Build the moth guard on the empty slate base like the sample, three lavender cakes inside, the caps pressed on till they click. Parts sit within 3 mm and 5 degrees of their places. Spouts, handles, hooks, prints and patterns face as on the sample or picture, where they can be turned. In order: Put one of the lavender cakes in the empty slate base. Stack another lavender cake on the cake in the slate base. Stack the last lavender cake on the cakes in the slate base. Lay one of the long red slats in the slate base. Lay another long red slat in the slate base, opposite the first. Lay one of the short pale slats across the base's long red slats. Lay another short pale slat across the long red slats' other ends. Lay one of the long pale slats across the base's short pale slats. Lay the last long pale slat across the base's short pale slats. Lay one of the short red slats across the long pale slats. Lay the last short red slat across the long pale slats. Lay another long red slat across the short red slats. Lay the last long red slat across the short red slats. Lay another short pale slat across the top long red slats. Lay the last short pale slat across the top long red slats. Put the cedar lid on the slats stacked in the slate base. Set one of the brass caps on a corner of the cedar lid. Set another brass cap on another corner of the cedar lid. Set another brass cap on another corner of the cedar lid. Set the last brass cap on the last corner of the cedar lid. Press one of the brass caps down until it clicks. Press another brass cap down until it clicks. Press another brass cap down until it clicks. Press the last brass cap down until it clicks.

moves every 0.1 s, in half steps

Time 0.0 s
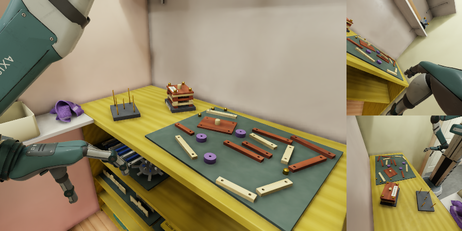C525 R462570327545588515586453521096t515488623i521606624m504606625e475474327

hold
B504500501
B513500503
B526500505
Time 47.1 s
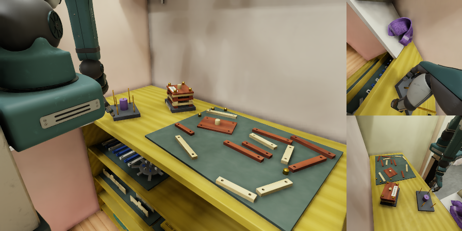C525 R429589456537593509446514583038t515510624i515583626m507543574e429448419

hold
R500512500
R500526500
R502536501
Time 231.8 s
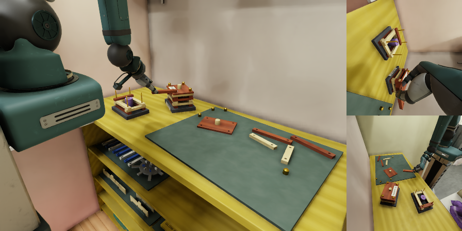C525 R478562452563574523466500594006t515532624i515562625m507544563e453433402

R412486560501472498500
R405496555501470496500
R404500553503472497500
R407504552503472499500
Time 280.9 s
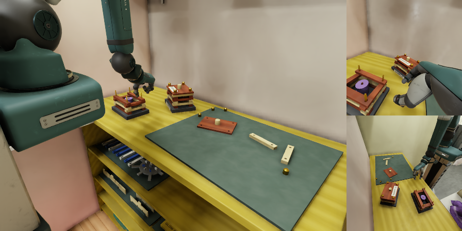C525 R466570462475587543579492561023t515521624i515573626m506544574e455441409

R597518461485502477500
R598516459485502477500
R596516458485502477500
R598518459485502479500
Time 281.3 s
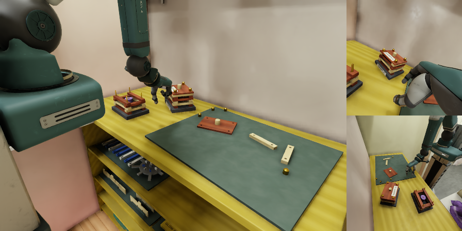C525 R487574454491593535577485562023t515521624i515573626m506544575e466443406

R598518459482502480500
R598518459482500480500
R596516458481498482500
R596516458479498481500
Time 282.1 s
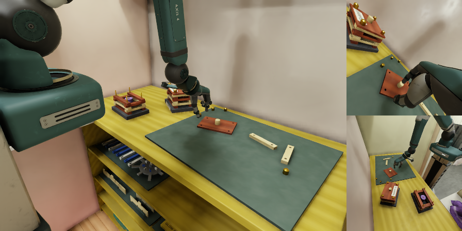C525 R529582438517598508571482568023t515521624i515573626m506544575e486449397

R596518458477494487500
R596518458477494487500
R596518458477492487500
R595518460479492488500
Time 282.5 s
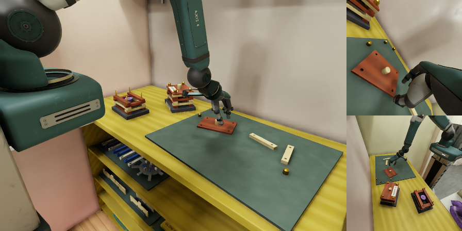C525 R550586429526596493565488575023t515521624i515573626m506544575e494455392

R595518460478492489500
R593518461478490489500
R583516464480490490500
R570514469483492493500
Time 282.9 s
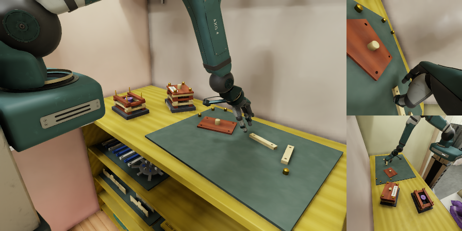C525 R571590421535592479559496581023t515521624i515573626m506544575e501463388

R552508477487494495500
R532506485491496496500
R516502491
R506502496
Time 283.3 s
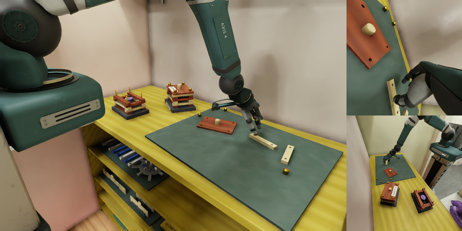C525 R578591418537590476557499582023t515521624i515573626m506544575e504466386

R503500499501500498500
hold
hold
hold
R500514500
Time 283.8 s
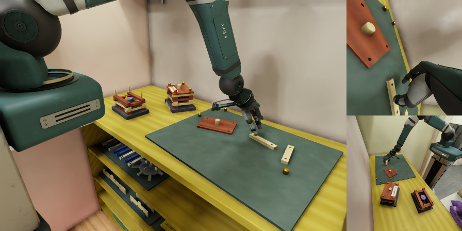C525 R578591418538589476557499582023t515521624i515573626m506544575e504467386

R498528499
R492532499498498499500
R481530495497496497500
R466518487498494495500
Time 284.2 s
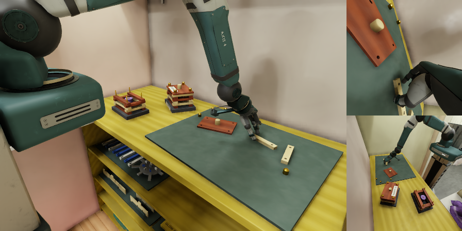C525 R576597417539589475555499583023t515521624i515573626m506544575e506471387

R458508481496494494500
R464502482
R478500485497498497500
R491500490
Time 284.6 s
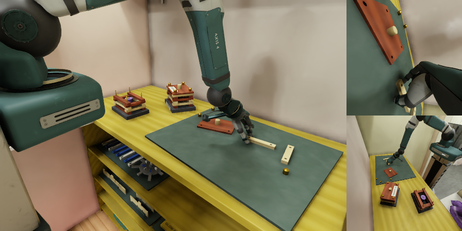C525 R569598414543587475553499585023t515521624i515573626m506544575e505469386

R495500496
R498500499500500500500
R500500500
hold
hold
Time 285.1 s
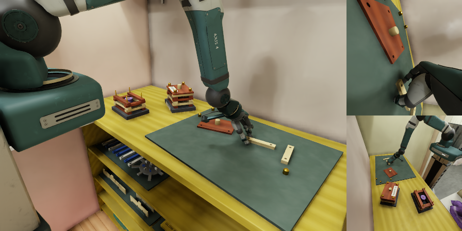C525 R569598413543587475552499585023t515521624i515573626m506544575e505469386

hold
R499500502t500506500i500493500
R499500504
R499500504i500493500
Rt500505500i500493500
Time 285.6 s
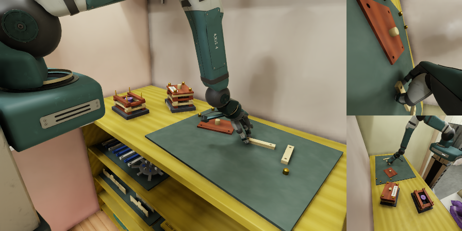C525 R568598414543587475552499585015t515526624i515567626m506544575e505469386

Rt500504500i500493500
Rt500504500i500493500
Rt500504500i501493500
Rt500501500i500496499
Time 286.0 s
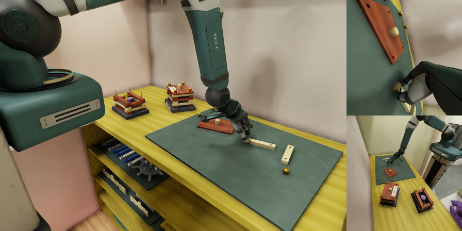C525 R568598414543587475552499585008t515529625i516560627m506544575e505469386

Rt500505498i501493497m500500498
Rt501509497i502490496m500500497
Rt501510497i501492497
Rt501511498i501492498m500500497
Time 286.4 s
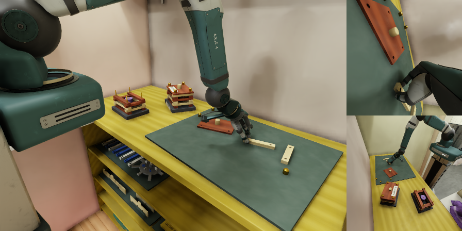C525 R568598414543587475552499585007t515529624i516559625m506544572e505469386

Rt501510498m500500497
Rm500500497
R500498500
R500486500i502490497m500500497
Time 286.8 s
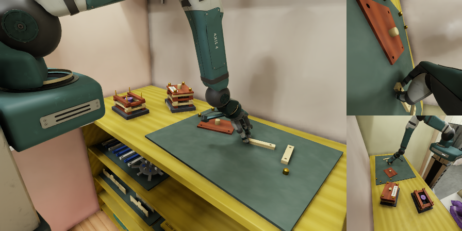C525 R568598414543587475552499585007t515530624i516560626m507544569e505469386

R500470500
R500452500
R500442500m500500497
R500450500
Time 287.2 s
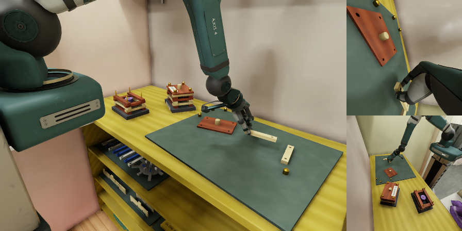C525 R568587414543587475552498585007t515530624i516560626m507544566e502461385

R500468500
R500484500m500501498
hold
hold
hold
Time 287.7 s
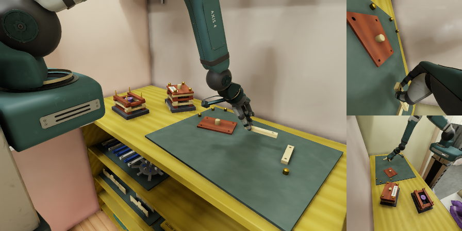C525 R568585414543587475552499585008t515530624i516560626m507545563e500457384

R491496505498498499500
R478492513498494499500
R457482526500492500500
R439476536500488500500
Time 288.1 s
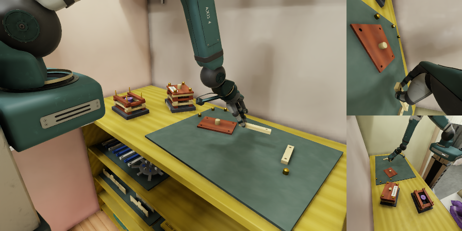C525 R562582417544587477548499588008t515530624i516560626m507545563e497455386

R425468544501484498500
R416466549500482500500
R413466552500482500500
R412466554500482500500
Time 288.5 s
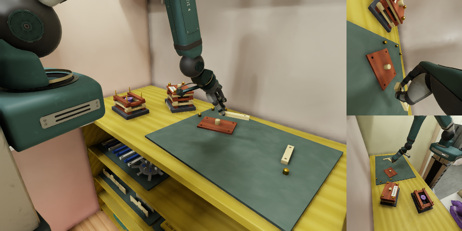C525 R546576426548586482538498593008t515530624i516560626m507545563e488446390

R412466554500480500500
R413466552500480500500
R413466552500478500500
R412464554500478500500
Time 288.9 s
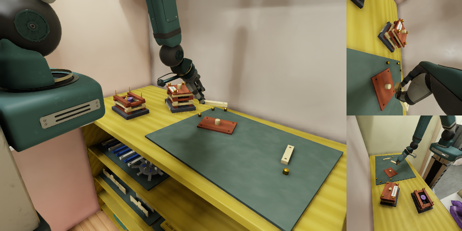C525 R526567438550586491521498598008t515530624i516560626m507545563e476439393

R410464555502478501500
R411466553502478501500
R411472553500476500500
R410478555500476500500
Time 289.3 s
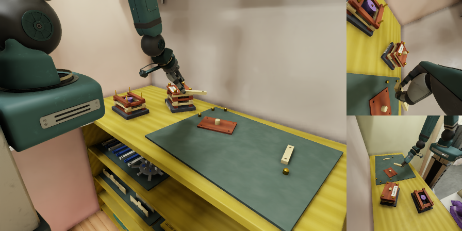C525 R509561447551586499506498600008t515530624i516560626m507545563e465432394

R407486556500474500500
R405492557500474500500
R405496557502474501500
R407498556502476501500
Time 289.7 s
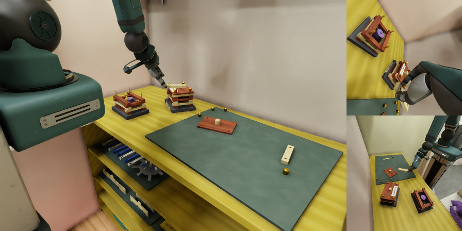C525 R488559460551585510485497599008t515530624i516560626m507545563e455431397

R407500556502476501500
R405502557500474500500
R403502556500474500500
R403500555502476501500
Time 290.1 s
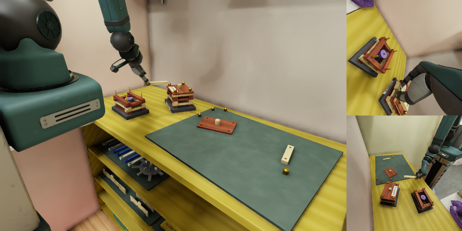C525 R470559470549585518469498595008t515530624i516560626m507545563e447431401

R405498555502476501500
R405500555500476500500
R405500555500478500500
R403500555502478501500
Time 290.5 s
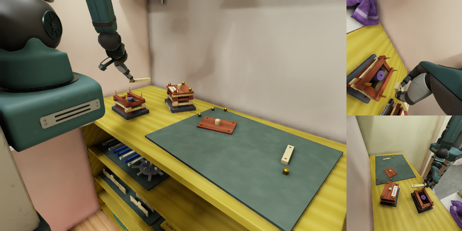C525 R448559483545585527452497588008t515530624i516560626m507545563e439433405

R403500555502480501500t502509498
R407504552502480501500
R418514545502484501500
R434528537500488500500
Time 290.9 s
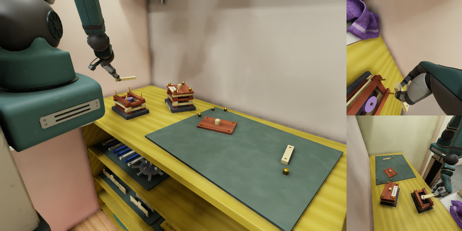C525 R430561493541585533441497581008t516530624i516560626m507545563e431437410

R460540521500492500500
R483546506
R496538500
R498522499
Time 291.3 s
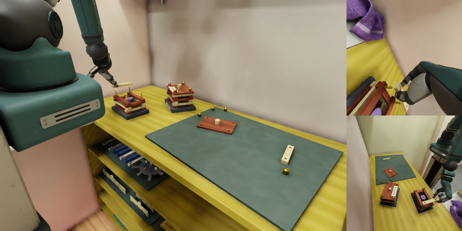C525 R427569495540585534439497579008t516530624i516560626m507545563e429444417

R498510499
hold
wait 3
R500502500
R502502501501498498500
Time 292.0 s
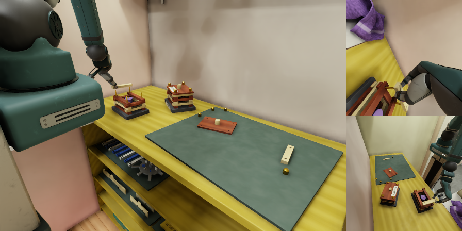C525 R427570495540585535439497579008t516530624i516560626m507545563e429445418

R501504503500496496500
R499504502
R499504502499498497500
R500502500
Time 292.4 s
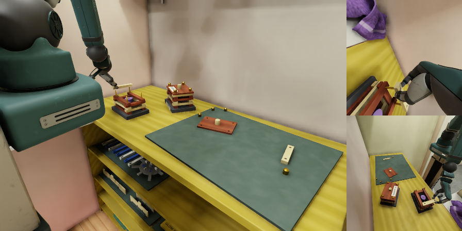C525 R427571496541584535437498578008t516530624i516560626m507545563e429446418

hold
hold
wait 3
R500502500499498497500
R498506499
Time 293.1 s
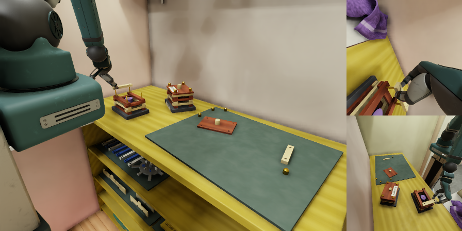C525 R427571496542584535436499577008t516530624i516560626m507545563e429446418

R498512499
R500512500
R500510500
R500508500
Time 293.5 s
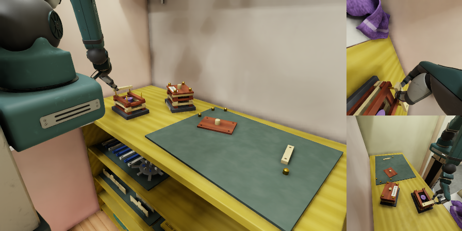C525 R427574496542584535436499577008t516530624i516560626m507545563e428448420

hold
hold
hold
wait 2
R500506500
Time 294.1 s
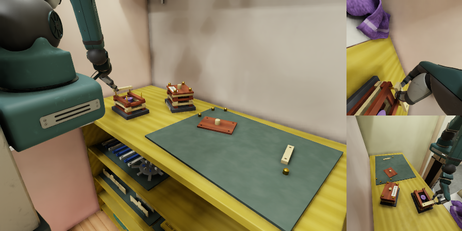C525 R427574496542584535436499577008t516530625i516559626m507545563e428448420

R500512500t500509498
R500520500499502502500
R500524500
R501522498
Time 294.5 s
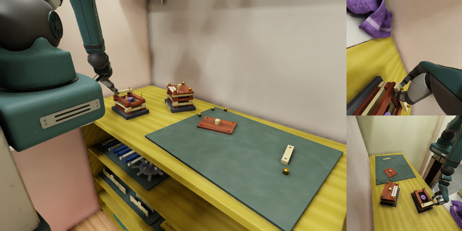C525 R427579496541584534437499577008t516530625i516559626m507545563e428451422

R500514500
hold
R500502500
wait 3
Rt500505499i500495499
Rt501500500i500499500
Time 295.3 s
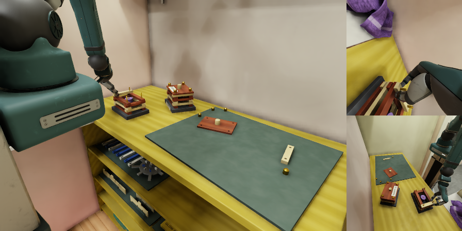C525 R427580496541584534437499577008t516530625i516560626m507545563e428453423

Rt500498500i500502500
Rt500496500i500504500
Rt500490499i500512499m500500502
Rt499491499i499511499m500499506
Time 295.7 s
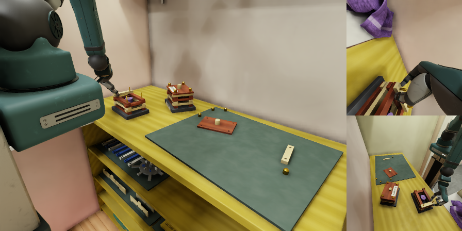C525 R427580496541584535437499577015t516525625i516564626m507545563e428453423

Rt499497500i499507499m500499504
Rm500500506
Rm500500505
Rt500502500m500500505
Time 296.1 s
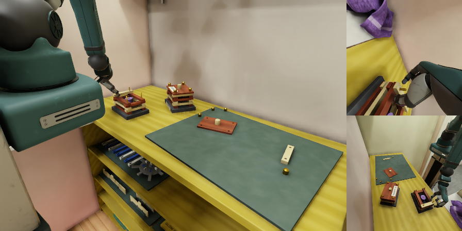C525 R427580496541584534437499577021t515522625i515571625m507544570e428453423

R499492497m500500502
R496476494500498500500m500500502
R492456488
R488434482
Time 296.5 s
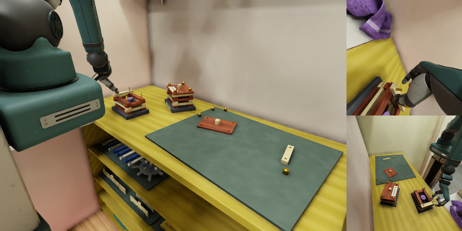C525 R426577495541584535436499577020t515523624i515571625m507544573e428448420

R511436472499506504500t500498500i500502500m500499501
R551464458498520510500
R582490450499530514500
R592502450499534514500
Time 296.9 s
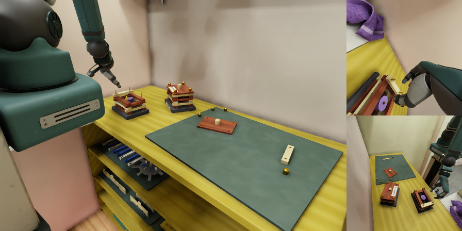C525 R434567486539587529446496584022t515521624i515573625m507543574e432440413

R594504451499536514500
R592504450499536514500
R592504452499536513500
R591504454501534513500
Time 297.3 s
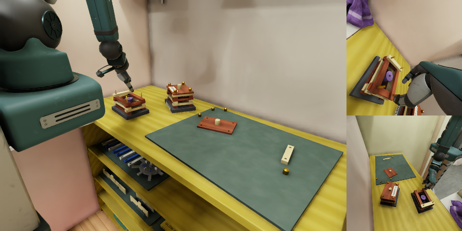C525 R453568476536591519470492595023t515521624i515573625m507543574e442437410

R589504453501536513500
R587506453501536513500
R587508453502536511500
R587512453502536511500
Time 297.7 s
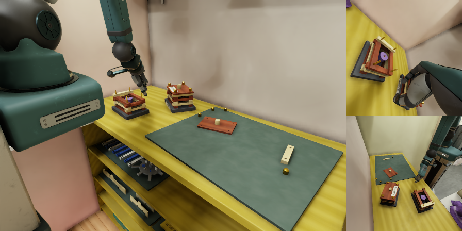C525 R471569467530595511497489599023t515521624i515573625m507543574e451437407

R587512453503536510500
R587512454505534510500
R585512454505536510500
R585514452505536510500
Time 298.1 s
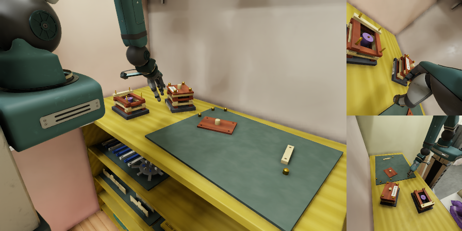C525 R488572457524597507524487596023t515521624i515573625m507543574e461439405

R585514452505536510500
R584512451505536510500
R584512451507536509500
R584514451507536509500
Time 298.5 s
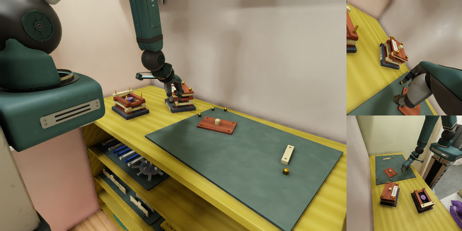C525 R503574449518598505547487587023t515521624i515573625m507543574e471441401

R586514450507536509500
R587514448507536509500
R587512448508534507500
R585514447508534507500
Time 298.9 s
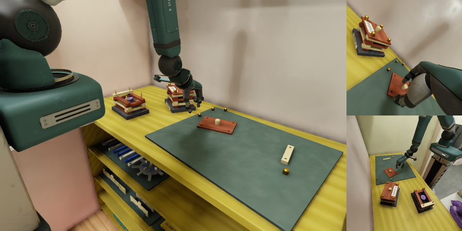C525 R523578438511599507571487569023t515521624i515573625m507543574e481445396

R588514446510536508500
R590514445510536508500
R591514443510536508500
R592516441510534508500
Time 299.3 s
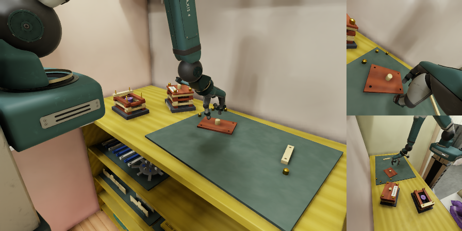C525 R539581429507599511586488550023t515521624i515573625m507543574e491449390

R594516442510534506500
R594516442512534507500
R594516440512534507500
R594514440512534507500
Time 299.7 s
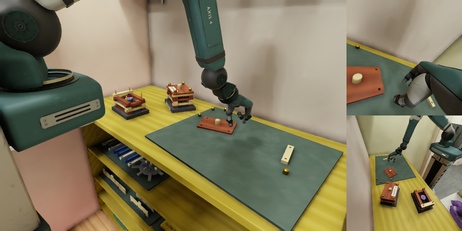C525 R561585417504598519597491522023t515521624i515573625m507543574e499456383

R593514438513532505500
R593516438511532504500
R592516439511530504500
R589516442511528504500
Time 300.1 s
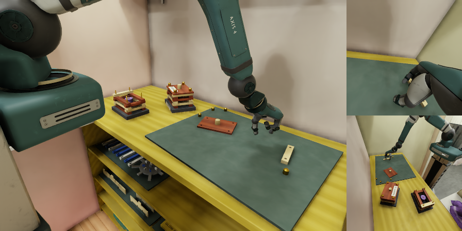C525 R581588406505596527600495498023t515521624i515573625m507543574e507464375

R581514448512526503500
R567512455510522502500
R550508466506516500500
R533504476504510500500
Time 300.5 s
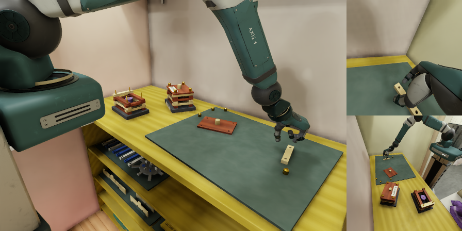C525 R596591398507594532598499482023t515521624i515573625m507543574e512472370

R518502488
R507500494500502500500
hold
hold
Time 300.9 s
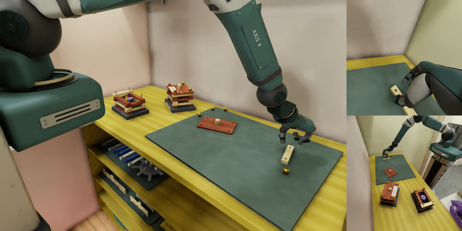C525 R599591396508594533598499480023t515521624i515573625m507543574e512473369

hold
hold
R500514500
R499530502
R499536504497496501500
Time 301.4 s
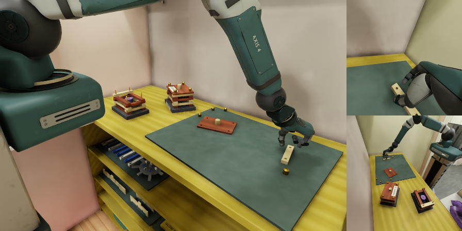C525 R599595396508594533598499480023t515521624i515573625m507543574e513476370

R495530507493490502500
R489516511487482501500
R482506514480474501500
R478500517478470502500
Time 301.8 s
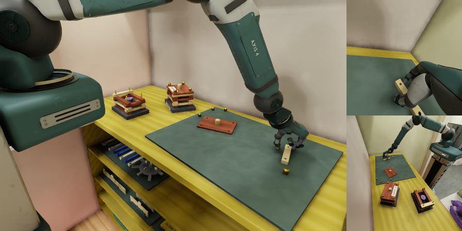C525 R595598398503597523600498495023t515521624i515573625m507543574e513478371

R477498519478470502500
R476498517478470500500
R475498514479468498500
R472500512479468498500
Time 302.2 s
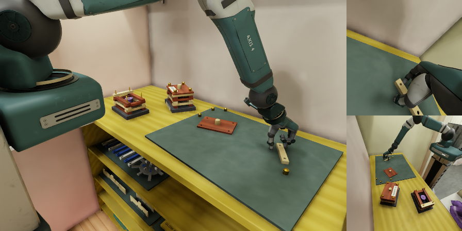C525 R590598401500600507598498518023t515521624i515573625m507543574e512476374

R472500512480470496500
R470500510481470495500
R470500505479470494500
R469500503480468492500
